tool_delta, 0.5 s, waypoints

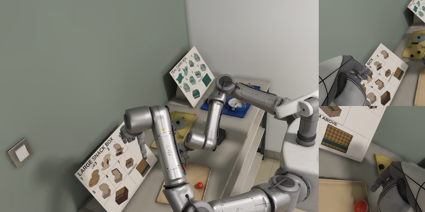R -52 1132 1112, 0 100 0, -59 0 81, 32, tips 13 18 134, 16 85 135, 7 47 80, -11 43 71. L -195 744 829, 0 100 1, 53 0 -85, 104, tips 9 10 133, 25 -112 135, 7 -113 135, -11 -113 131. Base. Camera 1995, -9 56 82, 99 15 0

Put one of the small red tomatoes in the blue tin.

R499499535500500500481t501510499i500488499m500500500r500500500 L500500500 B500500500
